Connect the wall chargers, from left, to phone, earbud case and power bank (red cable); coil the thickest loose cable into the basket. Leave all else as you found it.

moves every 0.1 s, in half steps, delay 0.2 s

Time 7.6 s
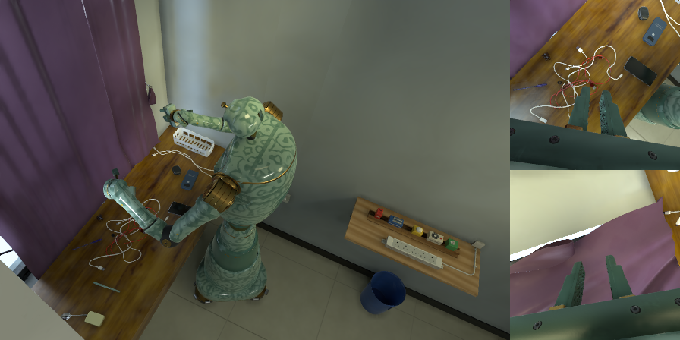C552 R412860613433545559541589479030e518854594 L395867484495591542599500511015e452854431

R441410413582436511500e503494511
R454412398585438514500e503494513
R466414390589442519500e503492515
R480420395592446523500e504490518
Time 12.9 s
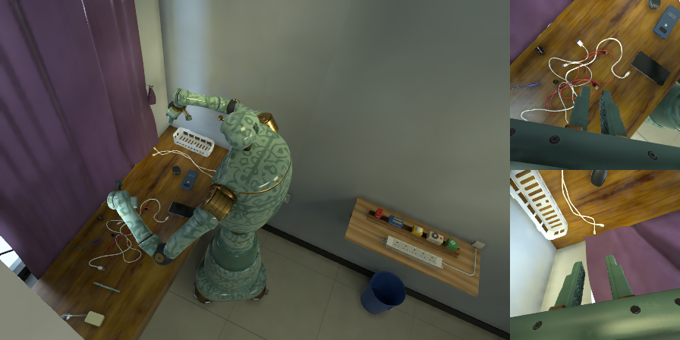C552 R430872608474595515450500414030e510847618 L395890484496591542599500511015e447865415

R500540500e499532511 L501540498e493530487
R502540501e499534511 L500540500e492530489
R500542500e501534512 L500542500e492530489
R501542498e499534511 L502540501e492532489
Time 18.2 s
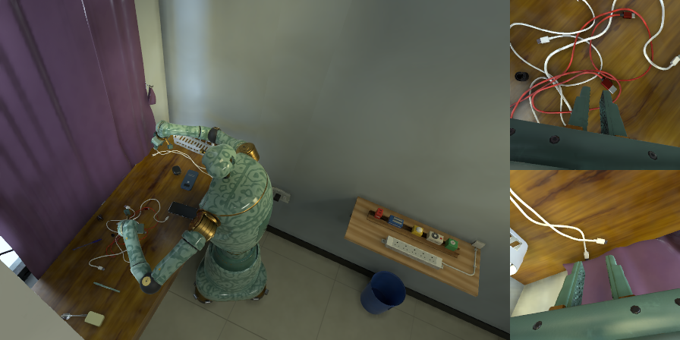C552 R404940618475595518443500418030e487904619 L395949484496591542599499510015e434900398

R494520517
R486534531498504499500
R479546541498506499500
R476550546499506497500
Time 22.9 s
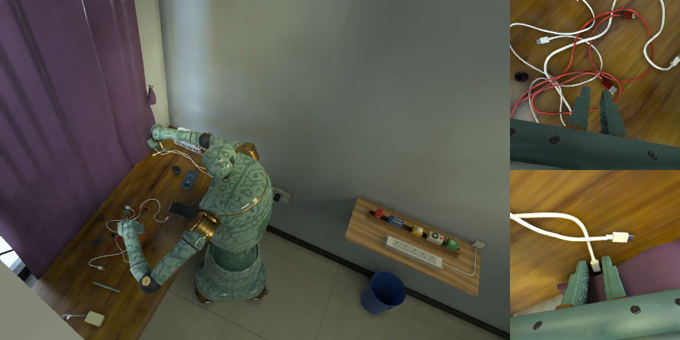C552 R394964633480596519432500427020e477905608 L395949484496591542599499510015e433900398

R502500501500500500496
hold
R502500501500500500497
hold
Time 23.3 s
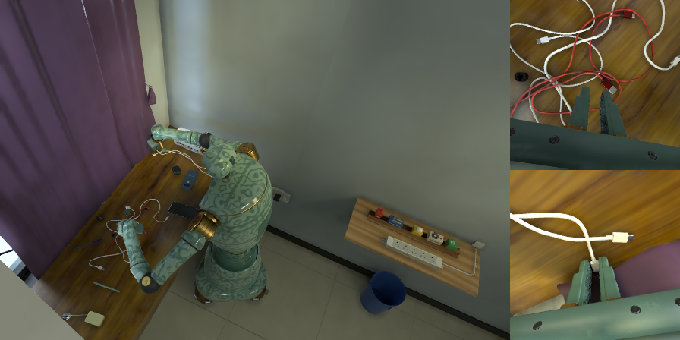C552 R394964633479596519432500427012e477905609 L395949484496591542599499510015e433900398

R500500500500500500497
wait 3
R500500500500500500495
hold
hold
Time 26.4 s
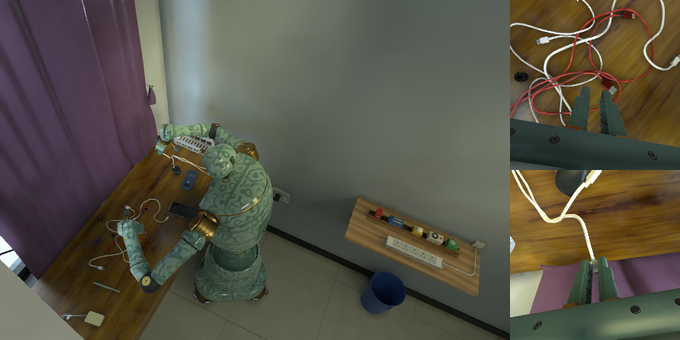C552 R413924591473596509471500404010e485898621 L395949484496591542599499510015e433900399

R506498476
hold
hold
hold
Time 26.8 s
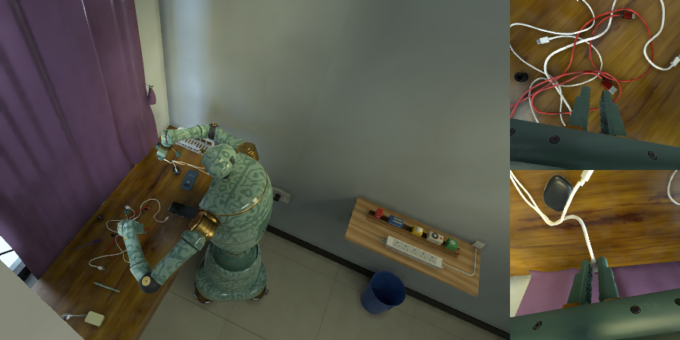C552 R414924585473596507474500403010e484897620 L395949484496591542599499510015e433900399

hold
hold
R497492505500498500500
R492482516500494500500
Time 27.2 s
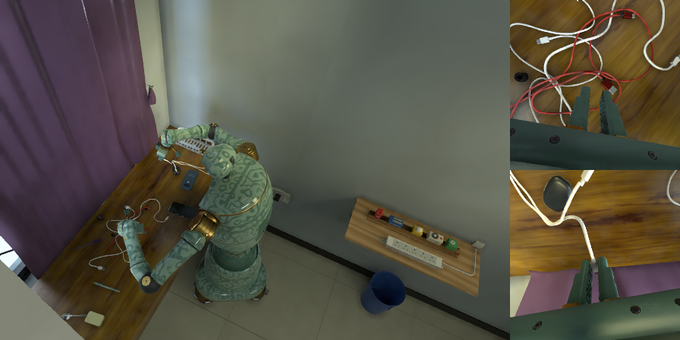C552 R414924585473596507475500403010e484897620 L395949484496591542599499510015e433900399

R486468531500488500500
R483456543500484500500e498486504
R481448546500482500500
R481444546502482501500
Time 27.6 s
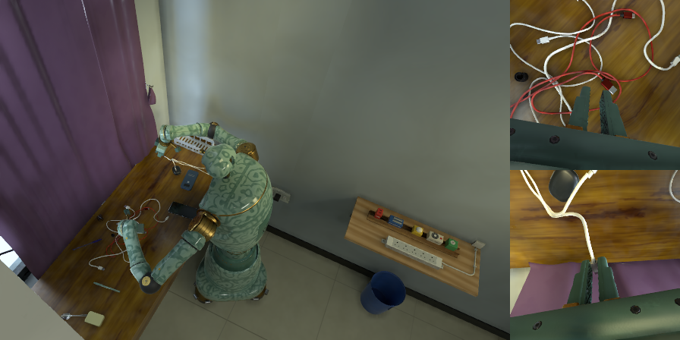C552 R411917592473596504484499401010e484894621 L395949484496591542599500510015e434900399

R483438543502484501500
R486434540502488501500
R491434536500490500500
R495438531500492500500
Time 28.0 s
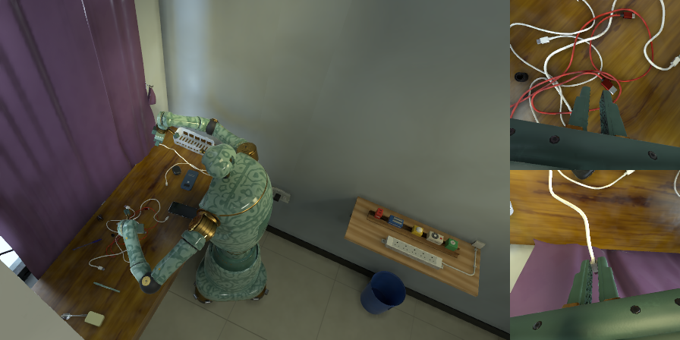C552 R407903601473596501495500400010e482886622 L395949484496591542599499510015e434900399

R497452523500494500500
R497470514502496501500
R499484506
Re496502498
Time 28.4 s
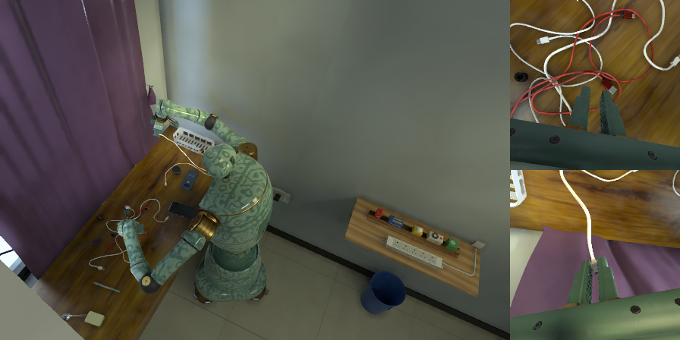C552 R406895605473596500500500400010e481879622 L395949484496591542599499510015e434900399

R502498501500500500500
R501500498
hold
hold
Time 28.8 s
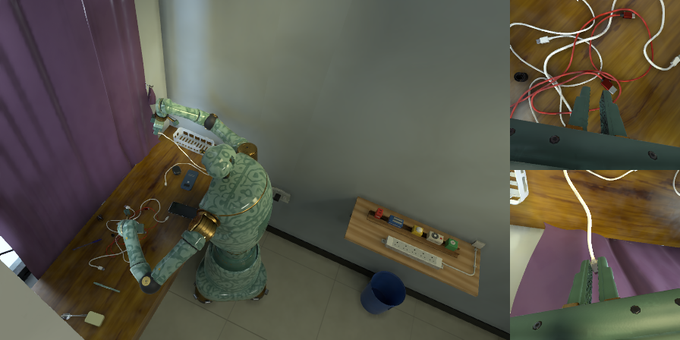C552 R406894606473596500500500400010e481879622 L395949484496591542599499510015e433900398

hold
hold
hold
hold
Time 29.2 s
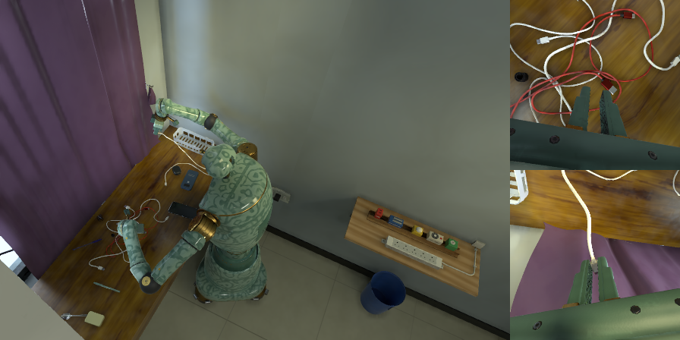C552 R406894605472596500500500400010e481879622 L395949484496591542599499510015e433900398

hold
hold
R507508486 L509494509496508500500
R516518468 L518490523491518500500
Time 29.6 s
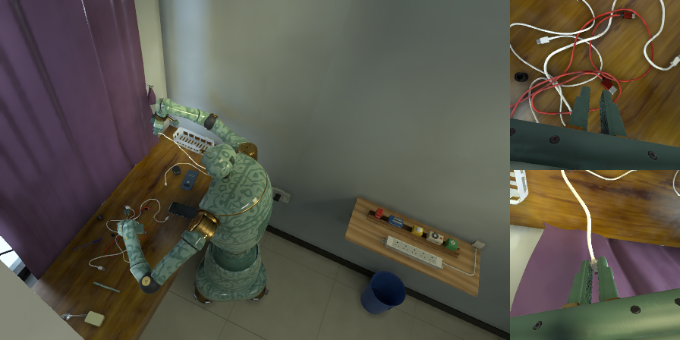C552 R406894605472596500500500400010e481879622 L395949484496591542599499510015e433900398

R526532446 L531484541487532500500
R536544426 L542478553479546501500
R541550411e507532499 L546472560475552505500
R544554406 L547470562476556508500
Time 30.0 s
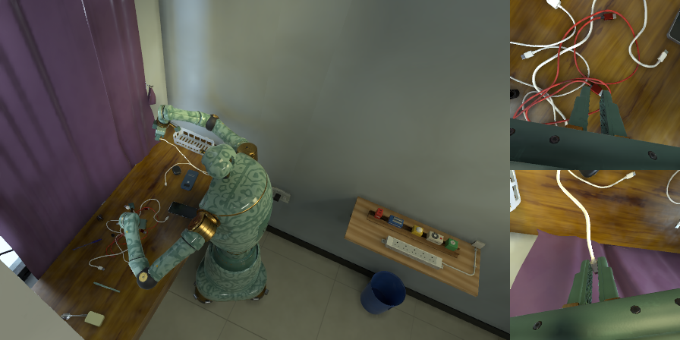C552 R411901594472596501500501400010e483883623 L401946492505594533599500488015e426903408

R546556402 L548470565476556508500
R546556402 L546470564477556510500
R546556402e486530479 L542470562479554514500
R547554405e481532472 L539472556481548515500
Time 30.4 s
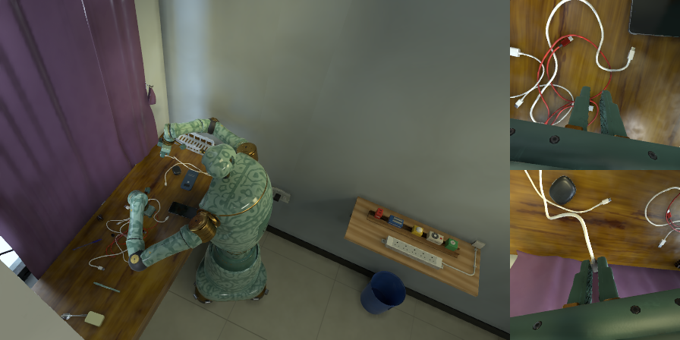C552 R422914571472596501499501400010e482889621 L412939508506599510583500444015e414901429

R545552408498498499500 L528478541487536511500
R539548415 L518486527492524507500
R529536434 L509494514496512503500
R519522458498500499500
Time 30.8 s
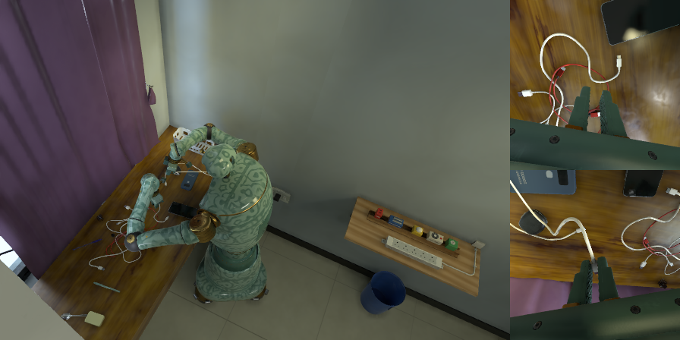C552 R431925553472596500500500400010e477895615 L417935516500600500566500425015e409895445

R510510480 L502498501
R505502494
hold
hold
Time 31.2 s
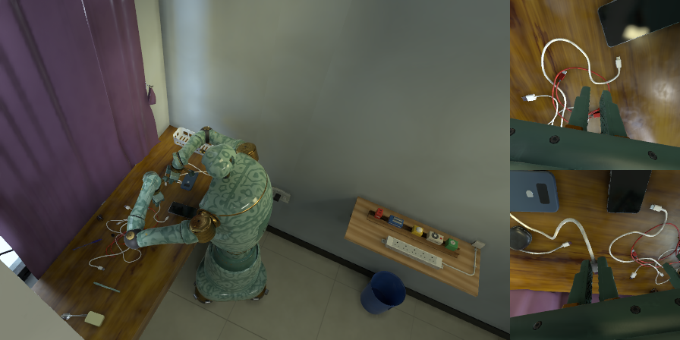C552 R432928549473596500500500400010e476896612 L417934516500600500566500425015e408895446

B499500499
B492501490
B478504474
B464508457
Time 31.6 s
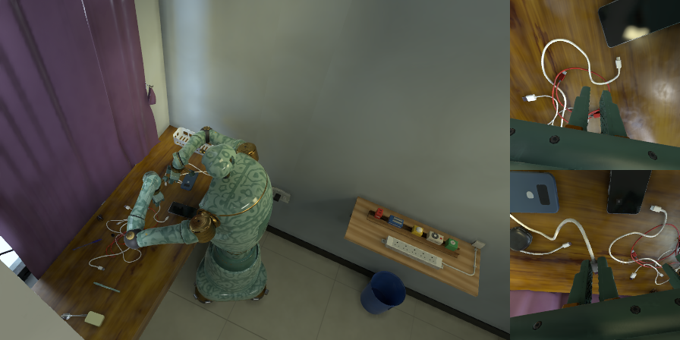C552 R435928550473596500498499400010e478896612 L419935517501600500565500424015e409895447

B454511444
B449512437
B450511439
B456510447
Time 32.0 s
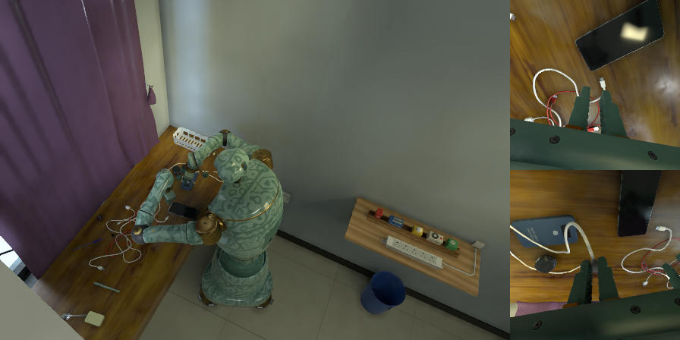C552 R458927552473596504483500401010e512896607 L438934522500600500553500415015e417895455

B466507460
B480503477
hold
hold
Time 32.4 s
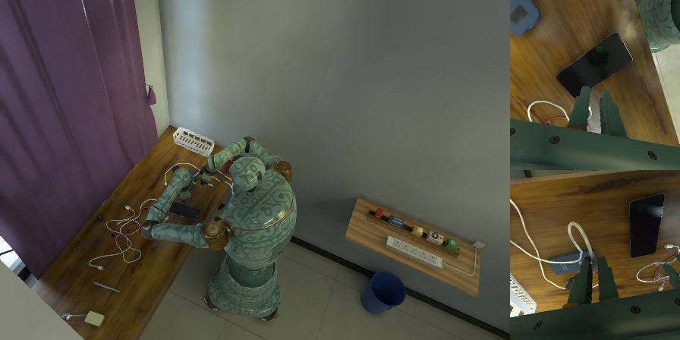C552 R478927551473596508471500404010e537896599 L454934524500600500542500409015e425895460

hold
hold
hold
hold
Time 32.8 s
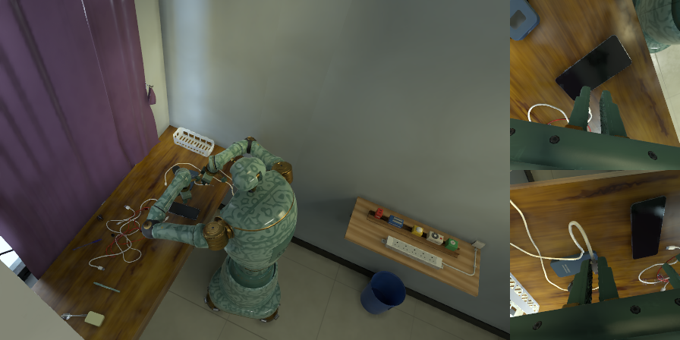C552 R478927551474596507471500404010e537896599 L454934524500600500542500409015e425895460

hold
hold
hold
R502508492 L500514500
R503520481 L500534500
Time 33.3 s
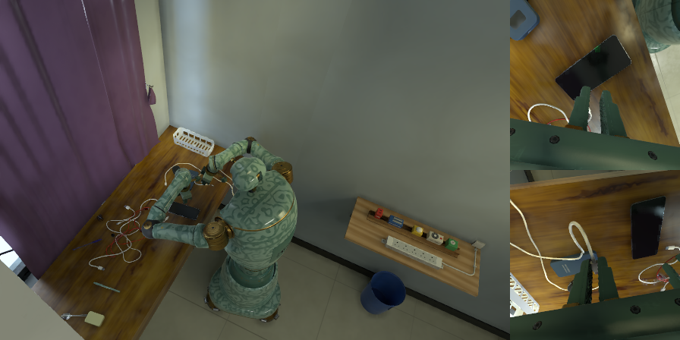C552 R478927551474596507471500404010e537896599 L454934524500600500542500409015e425895460

R505536469 L500552500
R506550458500498500500 L500562500
R505558451e490550468 L500564500
R507560447e491554464 L500558500
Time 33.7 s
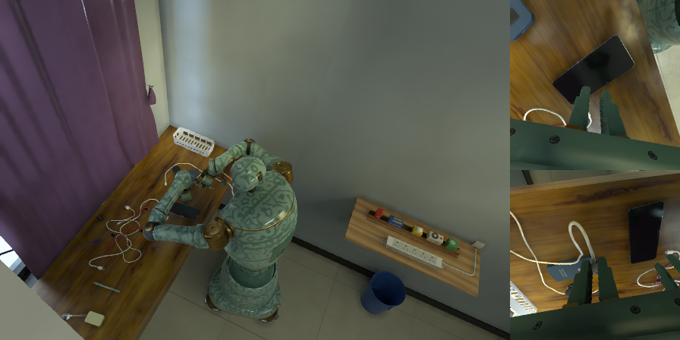C552 R478933546474596508471500404010e535901596 L453943524500600500542500409015e428903458

R508558450e494550463 L500554500
R508554454 L501550498
R505540464502498501500 L503538499
R504526475 L503524499e513524496
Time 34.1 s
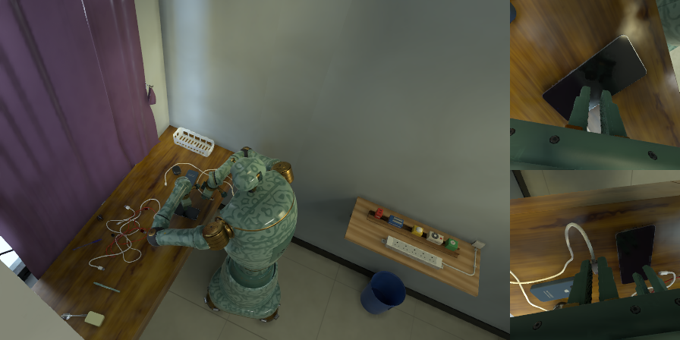C552 R479946536474596507472500404010e534912588 L453956524500600500542500409015e432911456

R504512488 L500512500
L500502500
hold
hold
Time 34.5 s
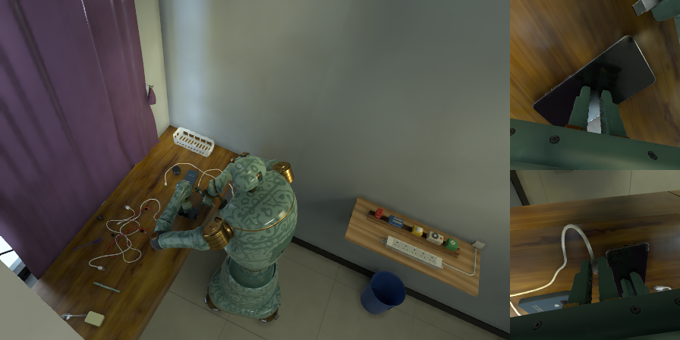C552 R480951531473596508473501404010e533915586 L453961524500600500542500409015e433915456

hold
R500500500
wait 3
L503502499
L503508499
L500512500
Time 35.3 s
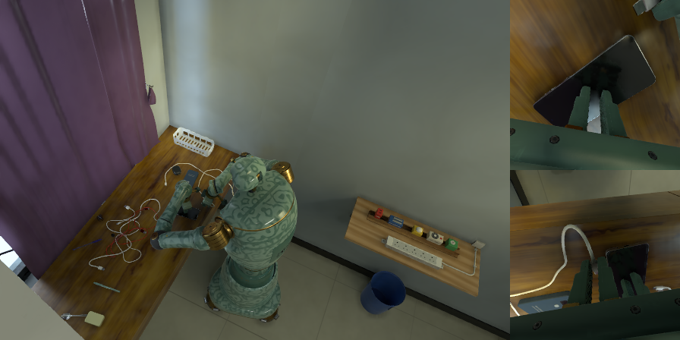C552 R480952531474596508473500404010e533915586 L453961524500600500542500409015e433915456

L500512500
L500514500
L500518500
L500522500
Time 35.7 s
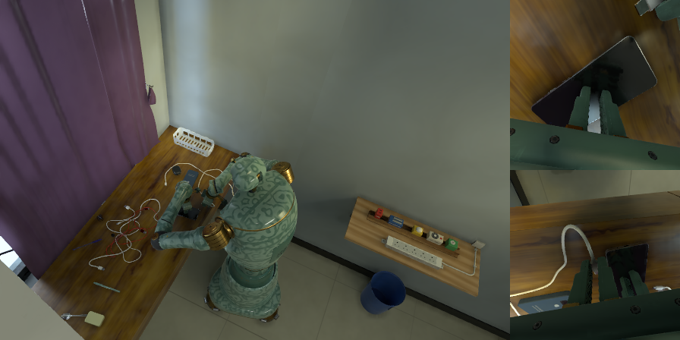C552 R480951531473596508473501404010e533915586 L454962524500600500542500409014e434915455

hold
L501522498
L503522499
L504522497
L506522496
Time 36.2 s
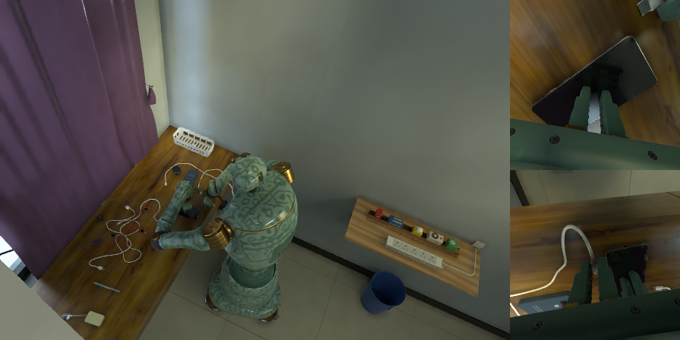C552 R480951531473596508473501404010e533915586 L454962524500600500542500409014e434915456

hold
hold
R498502490
R498508479
R499516466
